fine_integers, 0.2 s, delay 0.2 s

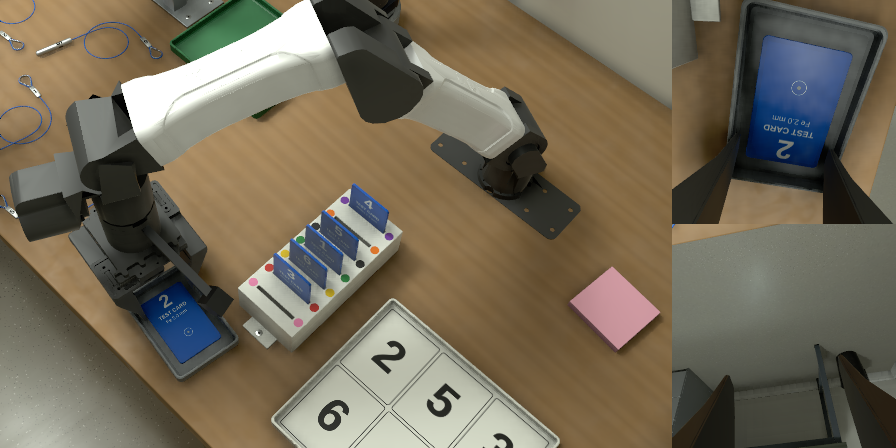R 596 -297 128, 46 0 -89, -3 100 -1, 75. L 477 132 24, 0 1 -100, 99 -16 0, 61. Camera 672 497 874, -40 -30 -86, -68 73 6
59563,-29722,12822,-465,26687,-94,7500,47719,13206,2396,-23846,-20320,-72,6100

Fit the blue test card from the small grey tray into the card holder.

59559,-29724,12815,-464,26689,-94,7500,47743,13188,1584,-23853,-20325,-114,6100
